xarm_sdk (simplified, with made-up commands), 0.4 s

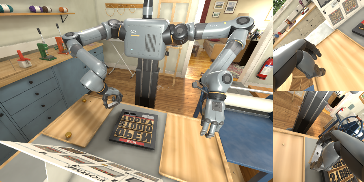R 447 -91 80, 0 -1 -100, -86 50 0, 63, tips 16 8 124, 27 87 125, 6 87 124, -13 42 57. L 514 388 113, 0 0 -100, -100 1 0, 39, tips 16 -18 124, 26 -74 125, 6 -74 125, -13 -40 66. Base. Camera 945 201 538, -80 -23 -55, -29 96 2
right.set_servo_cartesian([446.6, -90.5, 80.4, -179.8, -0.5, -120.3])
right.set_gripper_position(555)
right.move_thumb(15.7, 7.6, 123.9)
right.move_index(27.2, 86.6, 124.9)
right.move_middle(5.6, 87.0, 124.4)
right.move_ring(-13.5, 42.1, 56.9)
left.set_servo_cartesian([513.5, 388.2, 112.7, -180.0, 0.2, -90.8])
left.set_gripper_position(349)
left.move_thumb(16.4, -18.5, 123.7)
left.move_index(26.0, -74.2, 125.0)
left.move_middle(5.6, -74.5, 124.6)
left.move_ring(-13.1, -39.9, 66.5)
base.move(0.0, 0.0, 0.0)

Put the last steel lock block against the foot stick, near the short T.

right.set_servo_cartesian([443.1, -10.2, 79.6, -179.9, 0.3, -161.8])
right.set_gripper_position(427)
right.move_thumb(20.7, 42.6, 116.9)
right.move_index(26.2, 67.9, 123.6)
right.move_middle(5.6, 69.3, 121.3)
right.move_ring(-13.5, 43.1, 55.9)
left.set_servo_cartesian([513.3, 388.1, 112.8, -179.9, 0.2, -90.8])
left.set_gripper_position(346)
left.move_thumb(16.5, -18.6, 123.7)
left.move_index(25.7, -73.9, 125.0)
left.move_middle(5.6, -74.3, 124.6)
left.move_ring(-13.3, -39.9, 66.1)
